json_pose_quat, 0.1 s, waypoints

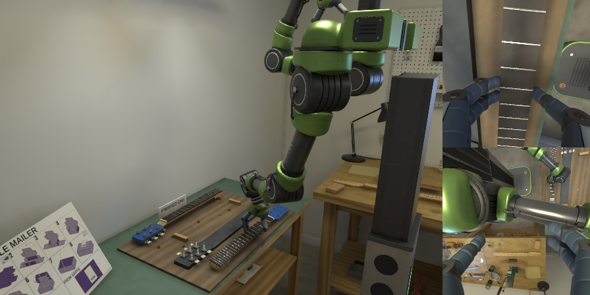R 222 -276 1746, -17 4 -98, 99 0 -17, 90, tips 0 -54 146, 12 53 147, -12 53 147. L 440 -112 910, 23 0 -97, -97 0 -23, 39, tips 0 28 145, 12 -28 147, -12 -28 147. Base. Camera -210 1103 1672, 54 -80 -27, -83 -56 1
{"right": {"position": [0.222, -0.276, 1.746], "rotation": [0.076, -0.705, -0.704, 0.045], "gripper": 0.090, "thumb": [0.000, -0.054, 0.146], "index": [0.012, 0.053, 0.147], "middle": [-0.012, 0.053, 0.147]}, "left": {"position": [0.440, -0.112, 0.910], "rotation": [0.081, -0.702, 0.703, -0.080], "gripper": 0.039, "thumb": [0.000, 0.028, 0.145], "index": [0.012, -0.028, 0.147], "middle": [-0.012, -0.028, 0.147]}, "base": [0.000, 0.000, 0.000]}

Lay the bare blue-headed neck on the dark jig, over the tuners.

{"right": {"position": [0.222, -0.275, 1.746], "rotation": [0.072, -0.705, -0.704, 0.043]}, "left": {"position": [0.440, -0.112, 0.945], "rotation": [0.042, -0.705, 0.707, -0.038], "gripper": 0.025, "thumb": [0.000, 0.005, 0.137], "index": [0.012, -0.009, 0.141], "middle": [-0.012, -0.009, 0.141]}, "base": [0.000, 0.000, 0.001]}
